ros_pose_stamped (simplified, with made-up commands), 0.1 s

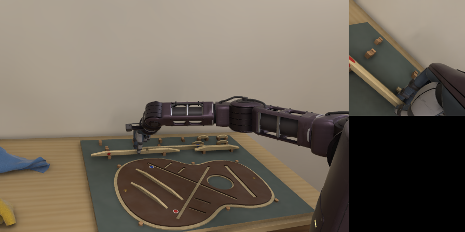R 671 -325 41, 3 -4 -100, 70 -71 5, 5, tips 13 27 105, 20 44 106, 5 45 105, -8 34 53, -18 33 48. Base. Camera 206 566 558, 34 -87 -35, -91 -40 13
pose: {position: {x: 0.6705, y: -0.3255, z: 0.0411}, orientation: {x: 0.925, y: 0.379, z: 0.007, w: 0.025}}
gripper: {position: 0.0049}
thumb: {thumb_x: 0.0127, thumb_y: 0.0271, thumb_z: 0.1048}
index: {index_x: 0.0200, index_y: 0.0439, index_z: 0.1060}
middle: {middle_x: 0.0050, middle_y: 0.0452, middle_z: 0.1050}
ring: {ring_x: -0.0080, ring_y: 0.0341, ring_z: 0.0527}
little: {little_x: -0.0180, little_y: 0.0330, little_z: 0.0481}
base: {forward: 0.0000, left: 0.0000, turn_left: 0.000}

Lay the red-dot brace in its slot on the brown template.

pose: {position: {x: 0.6706, y: -0.3248, z: 0.0420}, orientation: {x: 0.925, y: 0.379, z: 0.007, w: 0.025}}
gripper: {position: 0.0000}
thumb: {thumb_x: 0.0130, thumb_y: 0.0327, thumb_z: 0.1038}
index: {index_x: 0.0198, index_y: 0.0420, index_z: 0.1050}
middle: {middle_x: 0.0051, middle_y: 0.0444, middle_z: 0.1045}
ring: {ring_x: -0.0080, ring_y: 0.0351, ring_z: 0.0506}
little: {little_x: -0.0180, little_y: 0.0340, little_z: 0.0459}
